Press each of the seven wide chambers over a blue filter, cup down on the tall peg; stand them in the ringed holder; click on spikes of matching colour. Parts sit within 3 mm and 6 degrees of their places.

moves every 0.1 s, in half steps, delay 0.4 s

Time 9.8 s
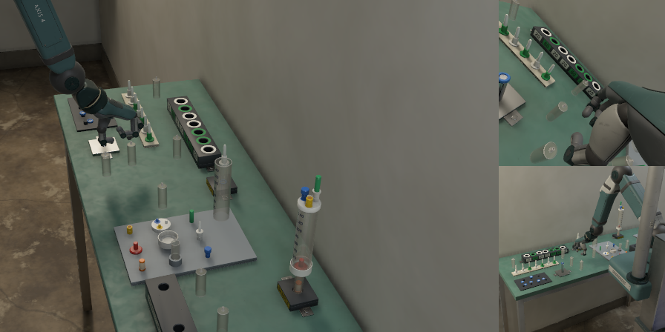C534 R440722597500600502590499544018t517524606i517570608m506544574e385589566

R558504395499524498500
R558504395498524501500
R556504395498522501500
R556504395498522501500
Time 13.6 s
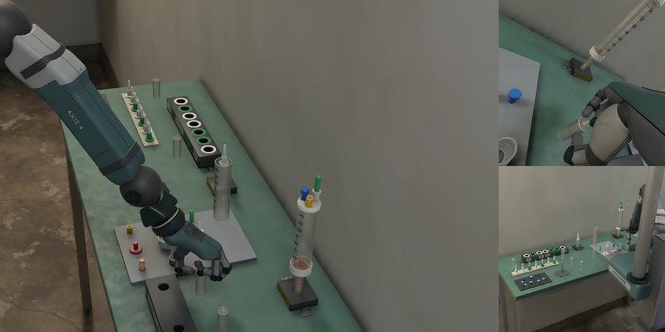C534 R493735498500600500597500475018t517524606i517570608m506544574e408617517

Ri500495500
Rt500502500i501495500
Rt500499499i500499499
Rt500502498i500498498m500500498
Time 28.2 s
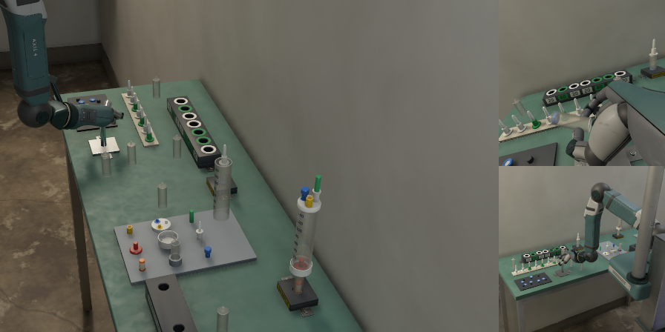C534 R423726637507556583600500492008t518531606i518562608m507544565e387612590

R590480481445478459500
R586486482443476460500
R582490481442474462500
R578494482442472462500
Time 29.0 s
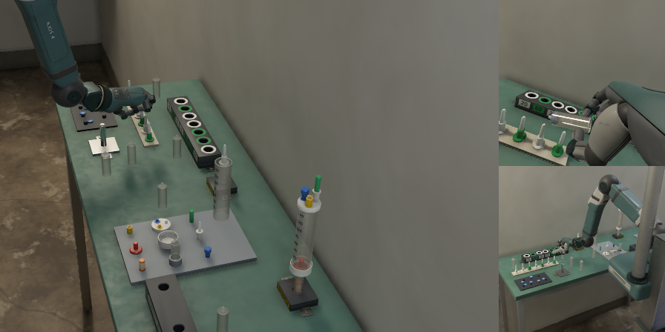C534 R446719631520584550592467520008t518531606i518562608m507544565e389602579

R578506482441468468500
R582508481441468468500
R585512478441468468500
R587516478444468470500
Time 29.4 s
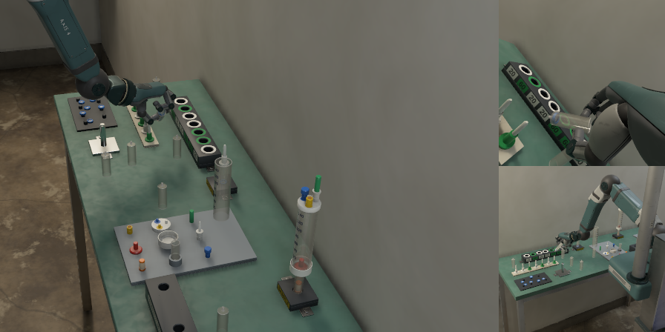C534 R462719627535592519574460554008t518531606i518562608m507544565e392604577

R576518481456476477500
R558518486469484486500
R533512491483492492500
hold
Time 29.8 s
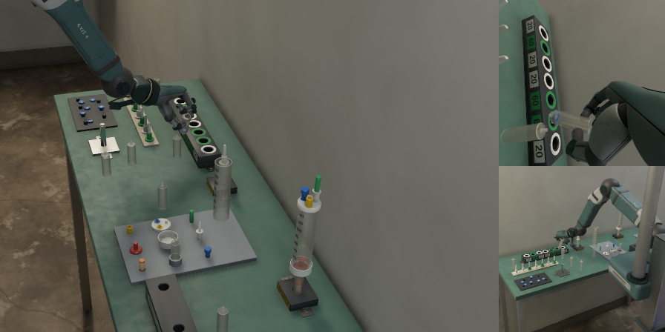C534 R481720622557581489547478586008t518530607i519561607m507544564e396610575

hold
hold
R502506499498498499500
R502512499493494496500
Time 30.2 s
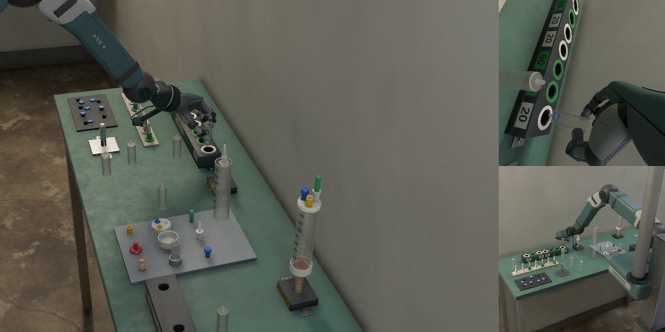C534 R493722618568570479534495594008t518530607i519561607m507544564e401617574

R502518501
R502520501496498499500
R502522499
R502526499
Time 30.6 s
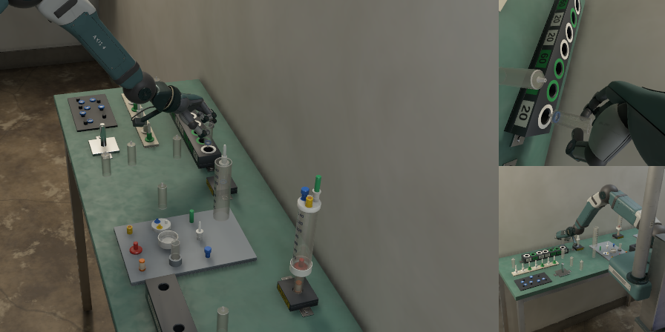C534 R493722618569569479533496594008t518530607i519561607m507544564e401617574

R502532499500500500500
R502532501
R502522501
Rt499501498i500496499
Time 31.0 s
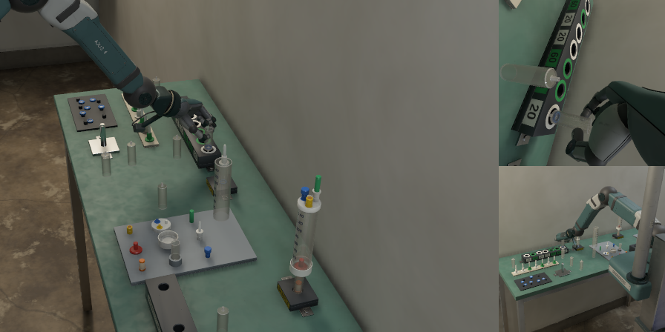C534 R493726618571567478530499595008t518530607i519561607m507544564e402620575

R502502499
hold
Ri501497499
Rt500501500i500499499
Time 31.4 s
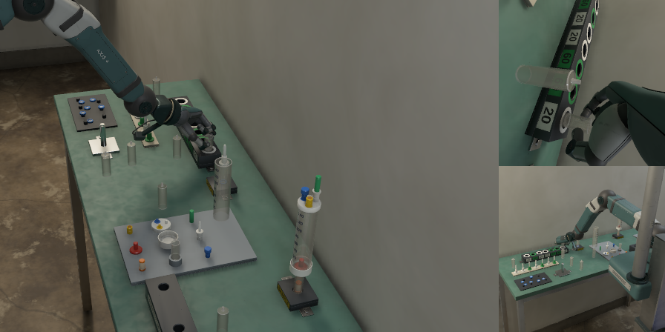C534 R494731618571567478530499595008t518530607i519561607m507544564e403625576

Rt500499501i500501500
Rt500496501i500503500
Rt500495500i500504500
hold
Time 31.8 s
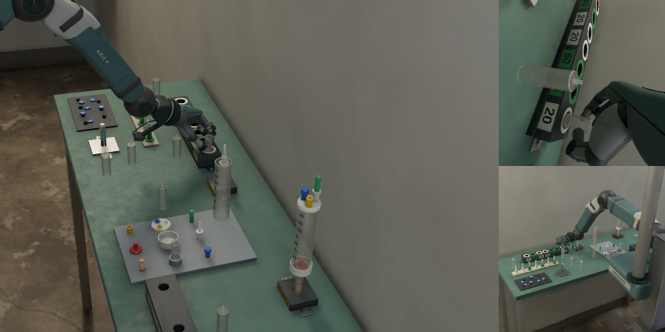C534 R494731618571567478530499595008t518530606i518562608m507544564e403625576

Ri499503500m500499504
Rt499500500m500500506
R502498499m500499507
R502480499m499500506
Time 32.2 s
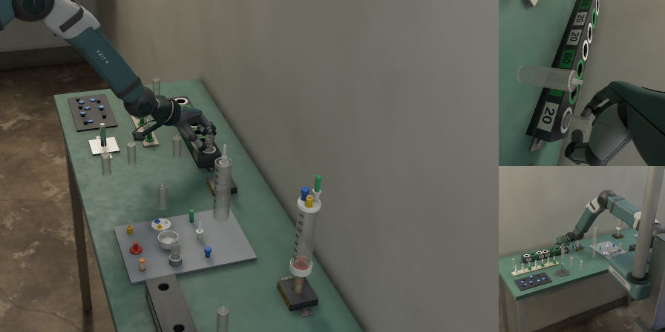C534 R494731618571567478530499595013t518527607i518565608m507544564e403625576

R498460501t500501499i500499499m499500505
R484460509503500503500t500501500i500499500
R466472520506500507500
R441486533510500512500
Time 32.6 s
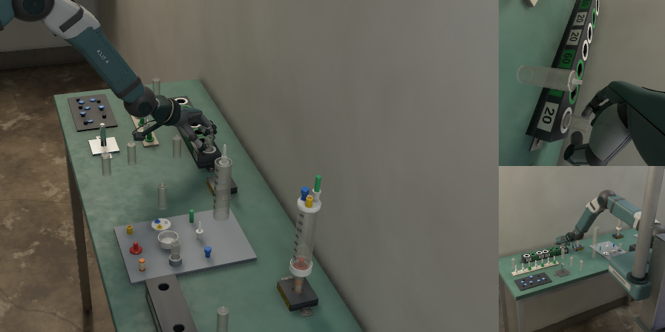C534 R494731618571567478530499595016t517525607i517567608m507544569e403624575

R419494543511500518500
R406498549514502521500
R404502551515504525500
R405506553516504527500
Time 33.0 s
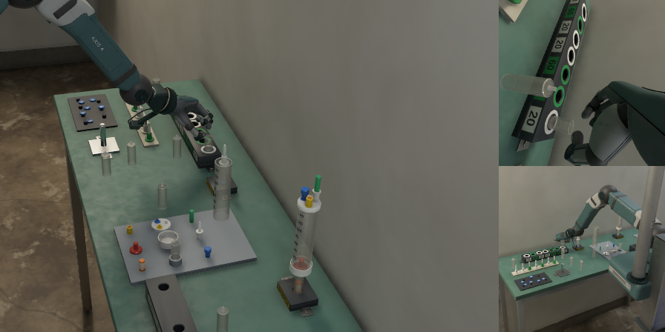C534 R490724620569569480530497595014t517526606i517567608m506543574e400617576

R405508553514506527500
R404510551514508529500
R406510551514508529500
R407514553512510530500
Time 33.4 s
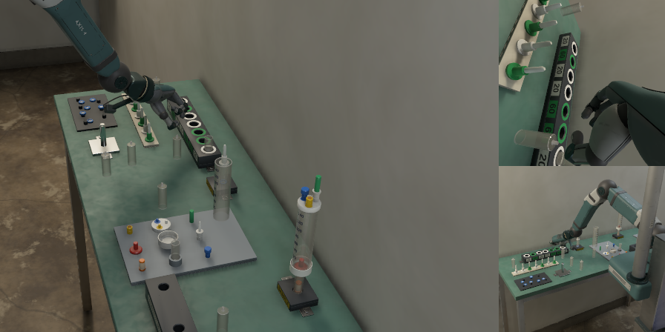C534 R471723630559580486532492594014t517526607i517567608m506543574e393609580

R407516553510510530500
R405518553510508528500
R405522553508508529500
R405524553506508528500
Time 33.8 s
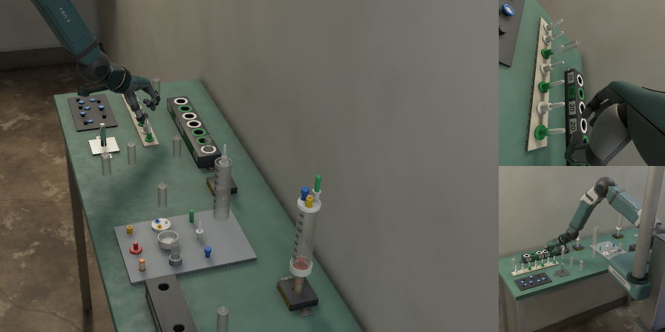C534 R450725641541591493539490592014t517526607i517567608m506543574e386605586

R407528553505506526500
R407532553504504524500
R410534550503504520500
R426532541502502516500
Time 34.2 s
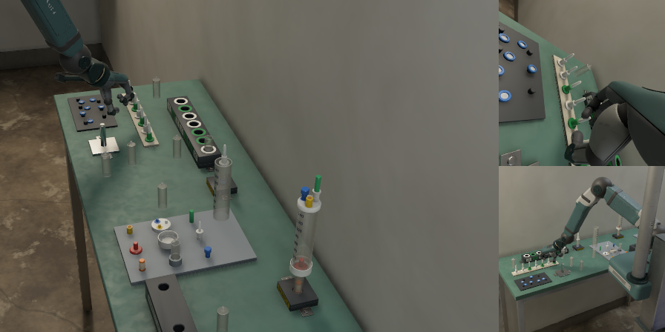C534 R430729651521598497547492588014t517526607i517567608m506543574e379604592

R446528530501500510500
R471518516
R490508507
R501500502501500502500
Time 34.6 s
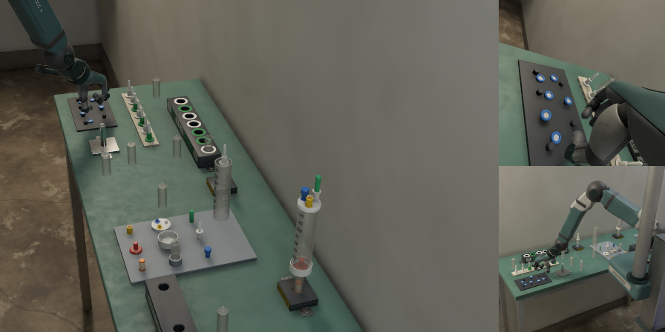C534 R412734661507600500551497586014t517526607i517567608m506543574e372607599

hold
hold
hold
hold
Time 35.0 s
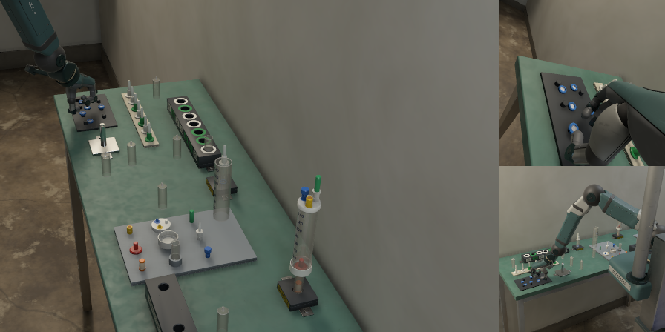C534 R402739666500600500551500586014t517526607i517567608m506543574e369609603

R504502499500500500500
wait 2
R503512497
R503522497
R504522499
R502518499
hold
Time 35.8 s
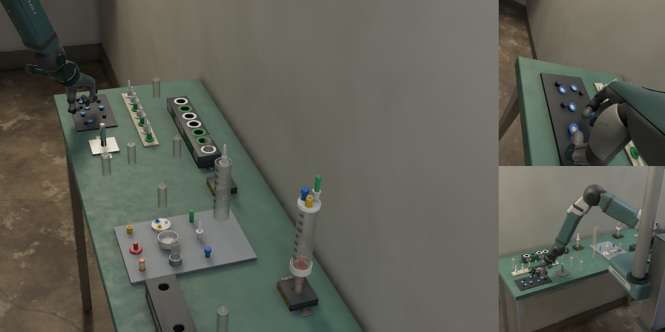C534 R402739666500600500551500586014t517526607i517567608m506543574e369609603

hold
hold
Rt501505500i501495500
hold
